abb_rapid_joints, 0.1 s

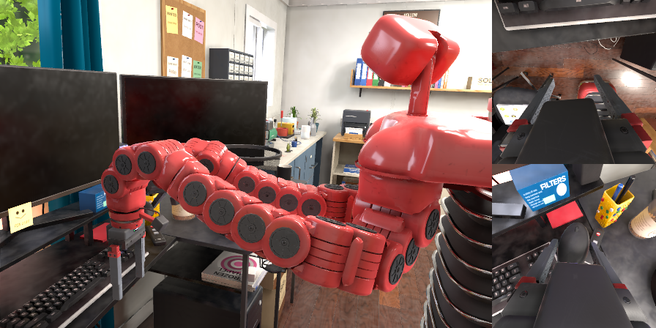R joints -49 31 16 7 -25 -28 36, 820 -4 133, 64 -23 -74, -42 -90 -8, 64. L joints 63 36 -31 5 19 -39 13, 637 301 81, 0 0 -100, 12 -99 0, 80. Torso joints 454. Camera 165 880 514, 33 -92 -22, -94 -35 4
T_ROB_R: MoveAbsJ [-48.6,31.3,16.4,6.8,-24.7,-27.8,36.3], vmax, fine, tool0;
T_ROB_R: g_MoveTo 63.8;
T_ROB_L: MoveAbsJ [63.1,36.3,-30.6,5.0,18.7,-39.3,13.0], vmax, fine, tool0;
T_ROB_L: g_MoveTo 80.0;
Set_torso [453.9];

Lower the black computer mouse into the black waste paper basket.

T_ROB_R: MoveAbsJ [-48.1,31.2,16.1,6.9,-24.9,-28.0,36.4], vmax, fine, tool0;
T_ROB_R: g_MoveTo 61.2;
T_ROB_L: MoveAbsJ [63.1,36.3,-30.6,5.0,18.8,-39.3,13.0], vmax, fine, tool0;
